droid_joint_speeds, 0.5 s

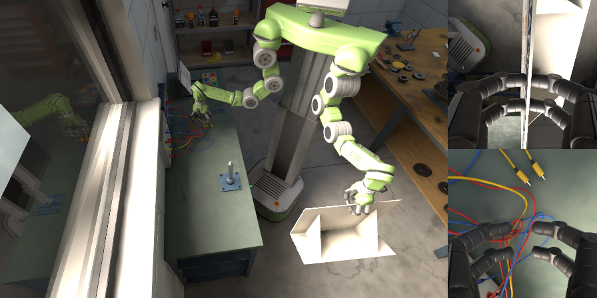R joints 53 -23 53 78 130 136 -38, 295 -475 129, 2 1 -100, -40 91 0, 23, tips 18 -20 131, 18 19 131, -18 19 131, -18 -20 131. L joints 46 -19 91 44 114 154 -66, 366 492 280, 0 1 -100, 70 72 1, 0, tips 18 13 129, 18 -2 128, -18 -2 129, -18 13 129. Torso joints 803. Base. Camera 1071 376 1250, -48 -41 -78, -64 77 -1

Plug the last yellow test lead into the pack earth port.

[0.42, -0.31, 0.01, 0.06, 0.22, -0.39, -1.25, 0.82, 0.000, 0.000, 0.000, 0.000, 0.000, 0.000, 0.000, 0.000, 0.000, 0.000, 0.000, 0.000, 0.00, 0.00, 0.00, 0.00, 0.00, 0.00, 0.00, 1.00, 0.000, 0.000, 0.000, 0.000, 0.000, 0.000, 0.000, 0.000, 0.000, 0.000, 0.000, 0.000, 0.000, 0.000, 0.000, 0.000]
